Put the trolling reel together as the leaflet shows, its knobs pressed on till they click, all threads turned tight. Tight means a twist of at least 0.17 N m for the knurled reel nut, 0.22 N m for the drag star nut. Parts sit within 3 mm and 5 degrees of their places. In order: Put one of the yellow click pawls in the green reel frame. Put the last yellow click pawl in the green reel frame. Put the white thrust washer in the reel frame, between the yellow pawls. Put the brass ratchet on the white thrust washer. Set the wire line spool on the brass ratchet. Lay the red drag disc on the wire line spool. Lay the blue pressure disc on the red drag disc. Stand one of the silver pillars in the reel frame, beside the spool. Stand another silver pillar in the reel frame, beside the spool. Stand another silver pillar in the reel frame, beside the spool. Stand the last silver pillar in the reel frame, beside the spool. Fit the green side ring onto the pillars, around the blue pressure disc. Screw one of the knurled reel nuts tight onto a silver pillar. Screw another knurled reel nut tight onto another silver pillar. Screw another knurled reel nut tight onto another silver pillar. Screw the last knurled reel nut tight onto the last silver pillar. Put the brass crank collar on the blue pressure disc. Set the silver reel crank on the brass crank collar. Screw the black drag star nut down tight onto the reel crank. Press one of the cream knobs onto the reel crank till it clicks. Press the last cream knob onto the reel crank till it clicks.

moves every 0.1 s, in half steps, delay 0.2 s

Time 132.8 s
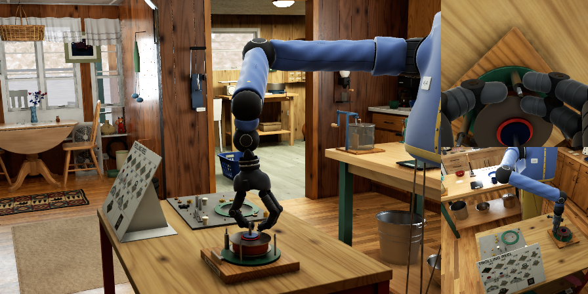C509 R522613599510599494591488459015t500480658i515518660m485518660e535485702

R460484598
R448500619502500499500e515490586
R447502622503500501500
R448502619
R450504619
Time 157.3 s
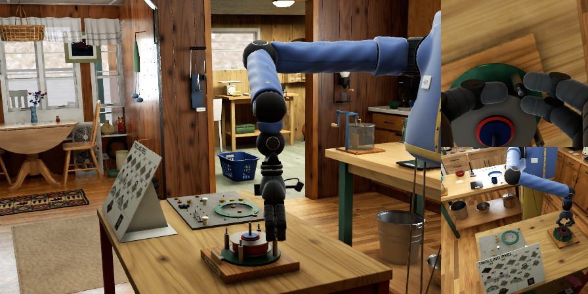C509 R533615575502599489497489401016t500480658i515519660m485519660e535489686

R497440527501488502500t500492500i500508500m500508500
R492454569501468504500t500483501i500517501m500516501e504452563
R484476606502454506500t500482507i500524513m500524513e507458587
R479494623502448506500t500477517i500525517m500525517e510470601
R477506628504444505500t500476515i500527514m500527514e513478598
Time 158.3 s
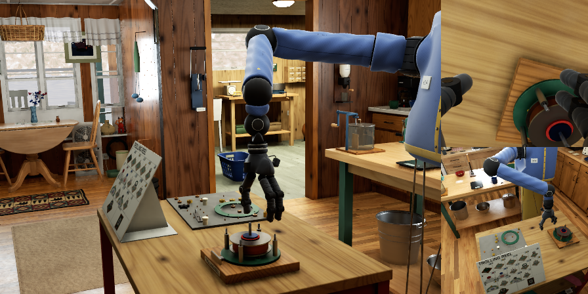C509 R524607622501600492564493423126t500427677i515575679m485575679e541472725

R479508627504444505500t500493501i500507500m500507500e533486590
R479508627504444505500t500496499e536486585
R481510627506444504500e536490580
R478508625505446502500t500499499e542512589
R478508625505446502500e545522592
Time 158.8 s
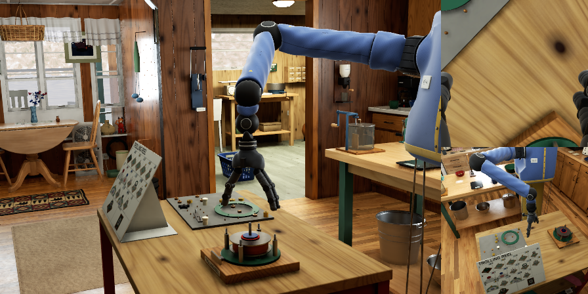C509 R519610657501600495594498465152t500408677i515591678m485591678e550468749

R479510627505444502500e549538597
R478506625503444503500e549530586
R479510623505446502500e548530578
R483510602505454502500e543532565
R490518570503468503500
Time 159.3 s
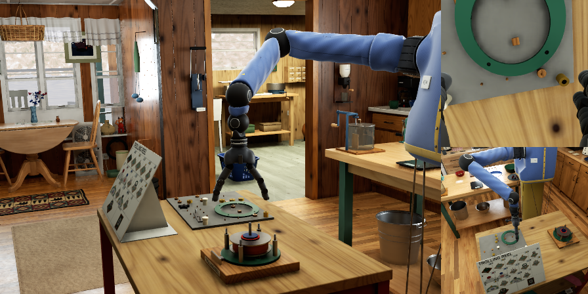C509 R513613691501600498599499516152t500408677i515591678m485591678e564475773

R496518536503484501500
R500506511503494501500
hold
hold
hold
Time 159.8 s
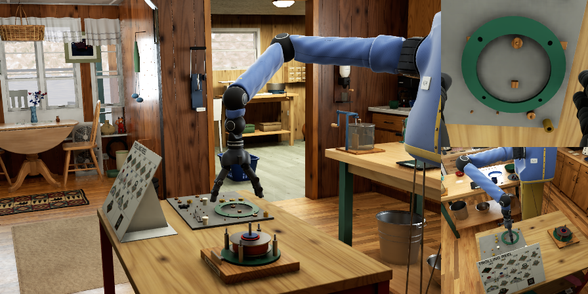C509 R511616701500600500595500531152t500408677i515591678m485591678e568478779

Rt500498499i500502499m500502499
R502498499t500491495i500509495m500509495
Rt500481488i500519489m500519489
Rt500476483i500522486m500522486
Rt500481485i500520486m500520486
hold
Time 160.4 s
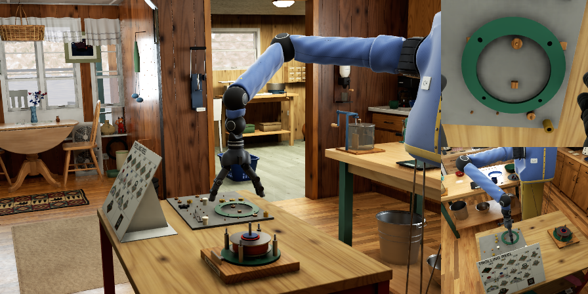C509 R511617702500600500595500531152t500396669i515603672m485603672e568478779

hold
hold
hold
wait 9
R501500497t500506505i500495502m500495502
R501514497t500514511i500487508m500487508
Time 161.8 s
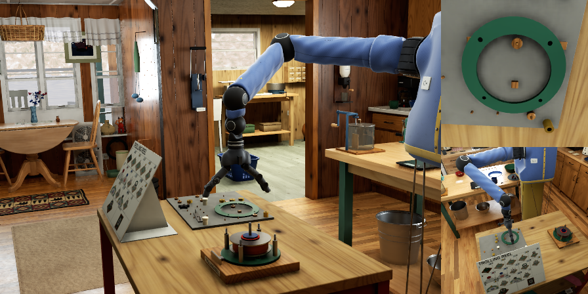C509 R511617701500600500595500531152t500381657i515619660m485619660e568478779

R501530497t500514511i500487508m500487508
R501538497t500512510i500488509m500488509e496540501
R502538499t500503503i500495504m500495504e500552506
R504538500t500504503i500496503m500496503e500546504
R504532499t500504502
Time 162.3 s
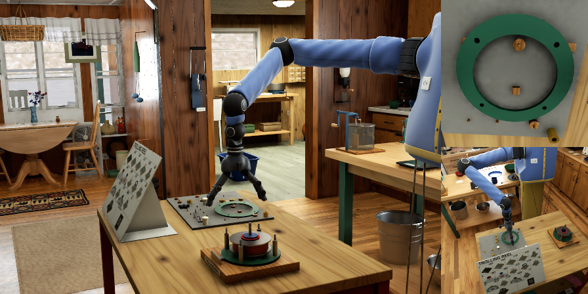C509 R511625701500600500595500531152t500396670i515604670m485604670e567485778

R503516497t500507504i500496502m500496502
R503504497t500502501i500499501m500499501
Rt500504502i500497502m500497502
Rt500507503i500495502m500495502
Rt500513505i500490504m500490504
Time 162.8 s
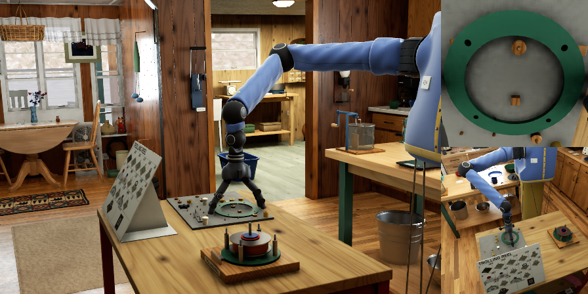C509 R511629701500600500595500531152t500400672i515601672m485601672e566489778

Rt500513505i500490504m500490504
Rt500511505
Ri500494503
Rt500515506i500487506m500487506
Rt500516506i500486507m500486507
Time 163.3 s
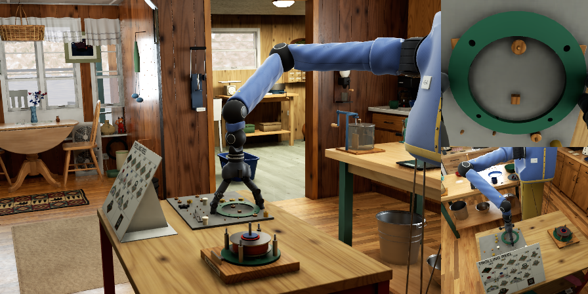C509 R511629701500600500595500531152t500408676i515594675m485594675e566488778

R502502499t500516505i500485507m500485507
R502494499t500516505i500486506m500486506
R502484499
R504476499i500487505m500487505
R504470499
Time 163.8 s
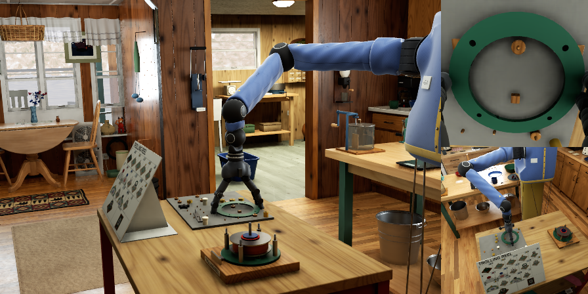C509 R511628701500600500595500531152t500409677i515592677m485592677e566488778

R504478499
hold
R501496497
hold
R502496499
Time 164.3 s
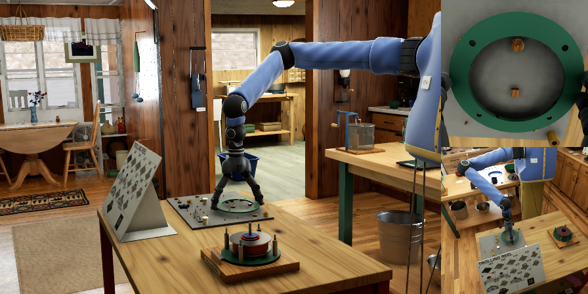C509 R511624701500600500595500531152t500410677i515592677m485592677e567486779

hold
hold
R504494499
hold
hold
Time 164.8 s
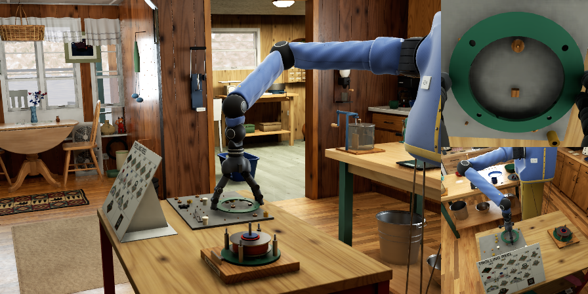C509 R511624701500600500595500531152t500410677i515592677m485592677e567486779

hold
R502480499
R503464490t500517505i500488504m500488504
R504462458
R506468423e467486457
R506470395499498498500e453486436
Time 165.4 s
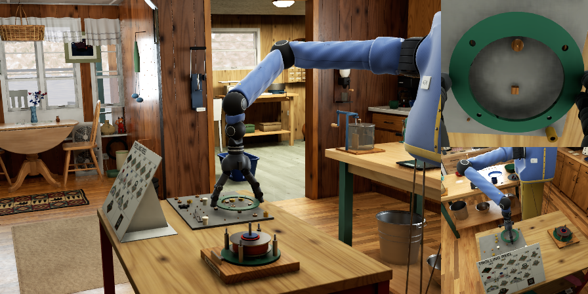C509 R511620700500600500595500531152t500410677i515592677m485592677e567484778

R505470381e450488429
R507472376497498499500e451492424
R510472377
R509468379
R509472379497498499500
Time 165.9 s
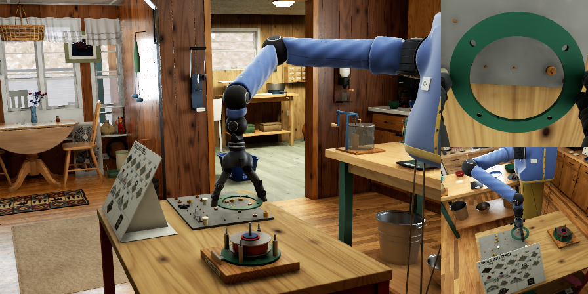C509 R512613672501600499595500532152t500410677i515593677m485592677e554480759

R508472378e459496413
R508472378497498499500e461492408
R507470376e465492406
R508472378497498499500e470498407
R508470378e473494405
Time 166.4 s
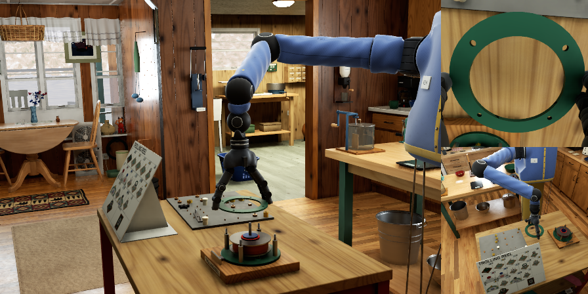C509 R513606639501600497594499533152t500410677i515593677m485592677e543478734

R509470379498498501500
R509470379498498501500
R508470378
R507472380497498499500
R507478382496498500500e492498405
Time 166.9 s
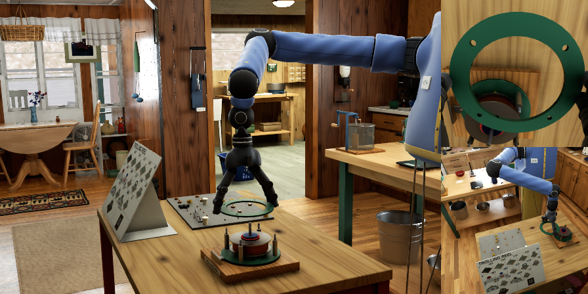C509 R515599607502600496594499534152t500410677i515593677m485592677e537477707

R507504404
R505528428
R505546462
R503546486
R502528499
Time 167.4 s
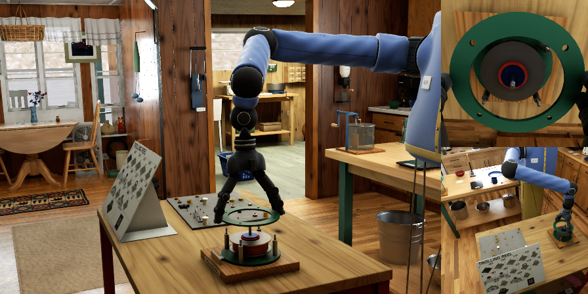C509 R516600582503600495594499535152t500410677i515593677m485592677e535480687

hold
hold
hold
hold
hold
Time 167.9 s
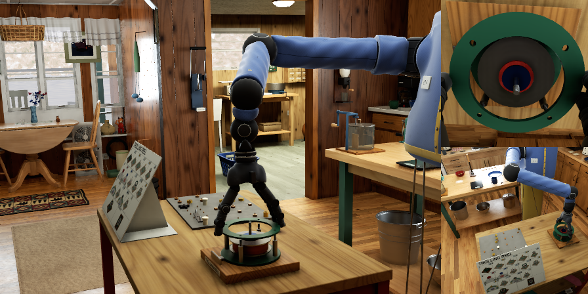C509 R516606581502600494594500535152t500410677i515593677m485592677e535483687

R501498497
hold
hold
hold
R502500499498500501500t500518505i500489504m500488504
hold
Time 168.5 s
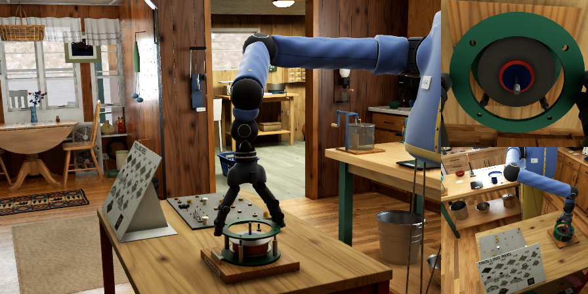C509 R515606581502600494594500535152t500410677i515593677m485592677e535483687

R504502499
R503502497
hold
R502500499
R502500499
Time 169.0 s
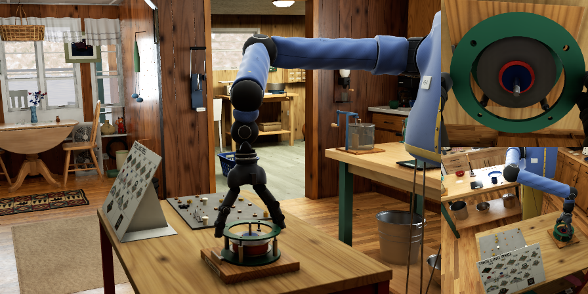C509 R515607581502600493594500535152t500411677i515593677m485593677e535484687

R502502499
R502502499
R504502499
hold
hold
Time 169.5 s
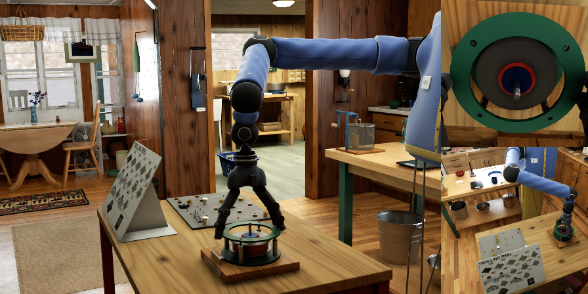C509 R515609581502600493594500535152t500411677i515593677m485593677e535485687

hold
R501510497
R501520497
R502516499
hold
hold
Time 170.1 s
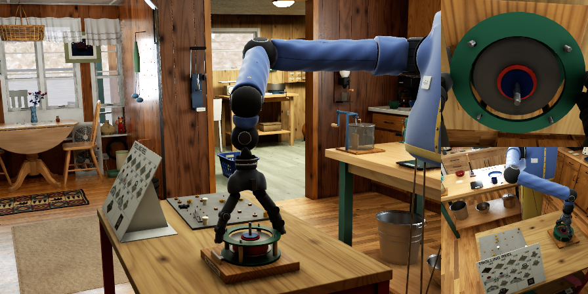C509 R515612581502600493594500535152t500411677i515593677m485593677e535487687

R504498499
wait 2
Rt500508503i500494503m500494503
Rt500500501i500499500m500500501
Rt500498500i500501499m500501499
Rt500498499i500503498m500502498
Rt500497499i500504498m500504497
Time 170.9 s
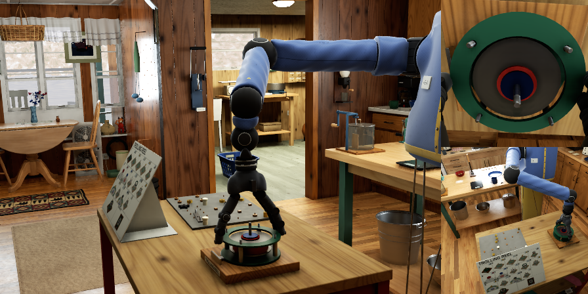C509 R515612581502600493594500535152t500409677i515594676m485594677e535487687

Rt500490495i500507496m500508495
Rt500491495i500504498m500505497
Rt500494496i500502499m500502499
hold
Ri500499500
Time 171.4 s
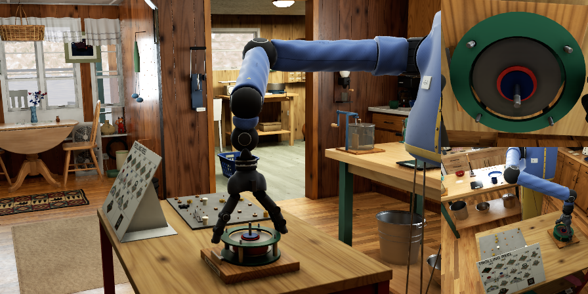C509 R515612581502600493594500535152t500400672i515600673m485601672e535487687

Rm500499500
hold
R501486497
R502466499
R504444499
R504430499
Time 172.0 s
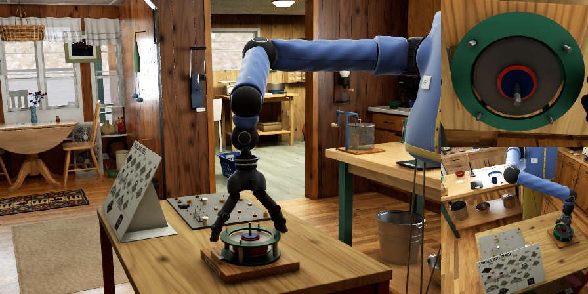C509 R515609581502600493594500535152t500399671i515599673m485599673e535485687

R504432499e503460503
R502446499e503466503
R501466497
R501486497
hold
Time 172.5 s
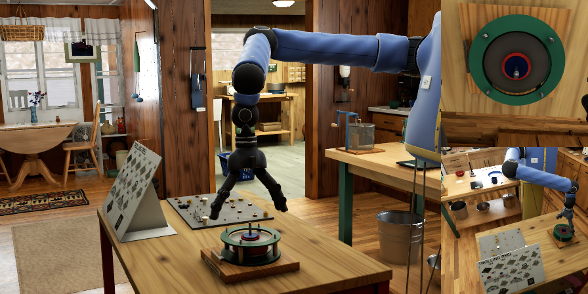C509 R516595581502600493594501535152t500399671i515599673m485599673e535476689

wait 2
Rt500501500
Rt500503502i500497502m500497502
Rt500506504i500494504m500494504
Rt500508505i500492505m500492505
Rm500493504
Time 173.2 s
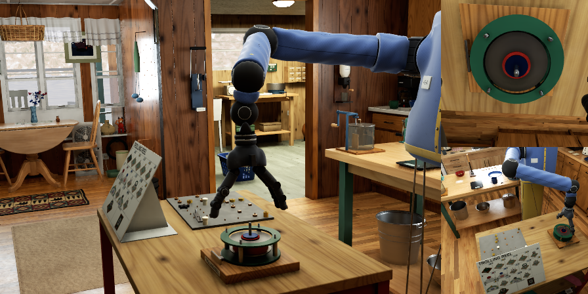C509 R515594581502600493594500535152t500400672i515598674m485598673e535476689

Rt500504502i500496502
hold
hold
hold
R499492526500494500500t500508500i500491500m500491500
R496490557501488502500t500512500i500487500m500488500
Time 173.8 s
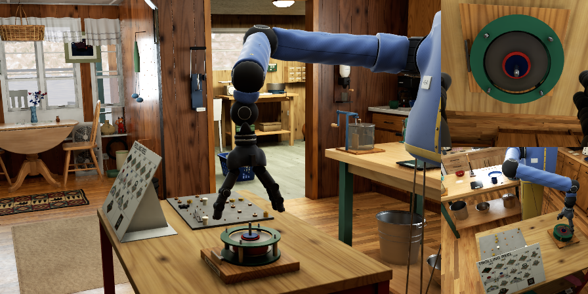C509 R515594581502600493594500535152t500408677i515591678m485591678e535476689

R490500593499480503500t500511500i500489500m500489500
R488514617499474503500t500509499i500489499m500489499e509498603
R484522630501472502500t500507500i500489500m500489500e513500608
R485524627501470502500t500506500i500489500m500489500e517498603
R485524627501470502500t500506500i500488500m500488500
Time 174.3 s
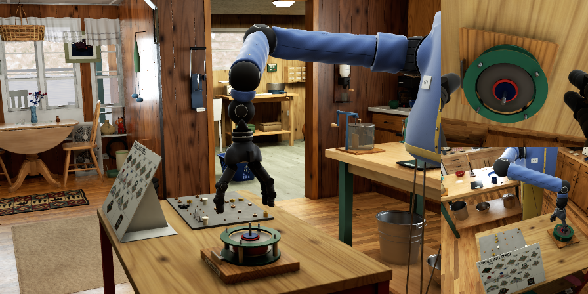C509 R513596603502600493587502550129t500423677i515574678m485574678e538474711

R485522627501472504500t500507500i500488500m500488500
R486520629501472504500t500508500i500488500m500488500
R486522629501470502500t500508500i500488500m500488500e532498593
R484522630501470502500t500509499i500488499m500488499
R485522627503472503500t500509499i500488494m500488494
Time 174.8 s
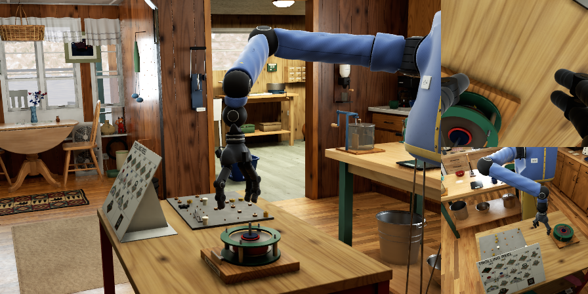C509 R509602638501600493570504572100t500433677i515556678m485556678e545473739

R485522627503472503500t500509500i500488488m500488488
R485522627501472502500t500510501i500487484m500487484e540506579
R486522629501472502500t500510499i500489488m500489488e545502581
R486520629501472504500t500512492i500489493m500490493e544504573
R486522629501470504500t500512487i500490498m500490498
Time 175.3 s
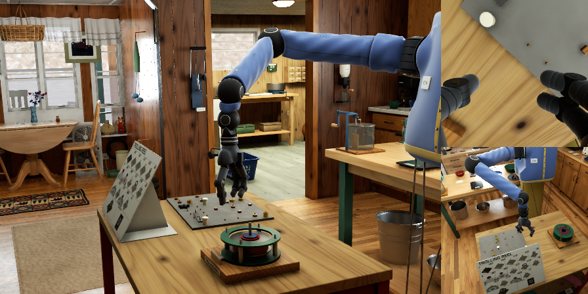C509 R504609672501600494548505588065t500447677i515535664m485535664e556473762

R483520628501470504500t500512484i500488499m500488499e550532577
R484522630503472503500t500511489i500495500m500495500e547542570
R486522629503472503500t500509494i500495500m500495500e546528562
R485522625501472504500t500507498i500497500m500497500e548532559
R486520618501474504500t500505500e545534554
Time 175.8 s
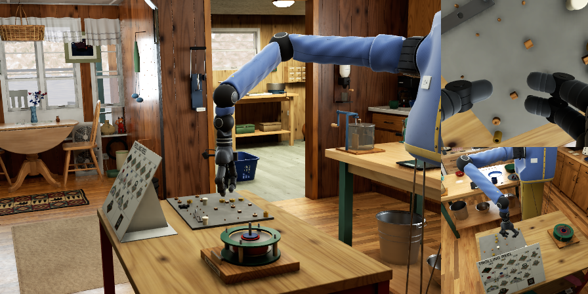C509 R500616707500600495523505597033t500467659i515522660m485522660e570479781

R491524591503480501500t500505500
R495524555503486501500t500506500
R498514522t500506500
Rt500501500
R502496499t500501499i500498499m500498499
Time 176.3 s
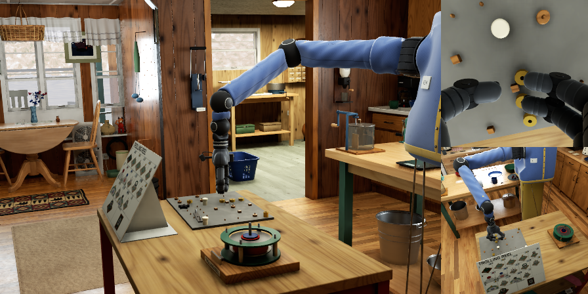C509 R497623731500600495504505600021t500476658i515519660m485519660e577484789

Rt500502500i500500501m500500501
Rt500502500i500499500m500499500
Rt500504499i500498499m500498499
R503496497t500501500i500501500m500501500
Ri500501500m500501500
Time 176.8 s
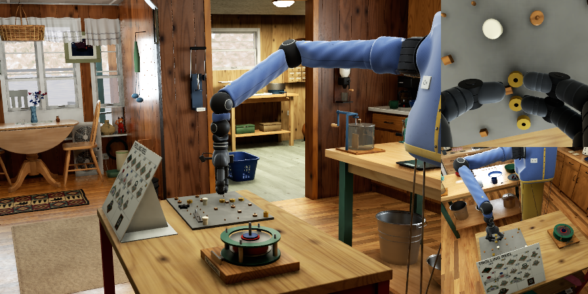C509 R497623732500600496504504600017t500479658i515518660m485519660e577484789

Rt500499501
R501496497
hold
hold
R504514499
R504532499
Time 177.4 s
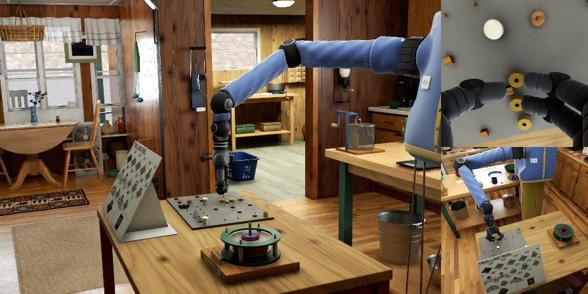C509 R497623731500600496504504600017t500480659i515519660m485519660e577484789

R504540499
R502532499
R501516497
R503504497
hold
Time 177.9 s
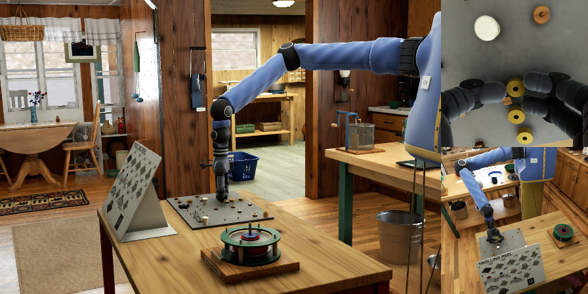C509 R497631732500600496504504600017t500479659i515519660m485519660e575488788

Rt500505500i500496500m500496500
hold
Rt500505500i500495500m500495500
Rt500499500i500499500m500500501
Rt500501498i500499499m500499499
